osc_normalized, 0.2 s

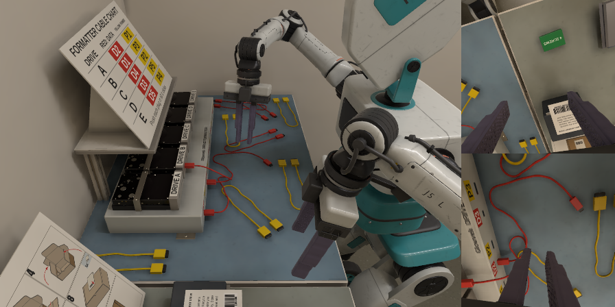R 410 -149 131, 10 25 -96, -93 36 0, 23. L 376 321 208, 25 -7 -97, 26 97 0, 90. Base. Camera 540 712 722, -8 -80 -60, -99 11 -1

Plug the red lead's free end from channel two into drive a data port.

[-0.174, -0.085, 0.000, 0.000, 0.006, 0.469, 0.64, 0.000, 0.000, 0.000, 0.000, 0.000, 0.000, -0.41, 0.000, 0.000, 0.000]
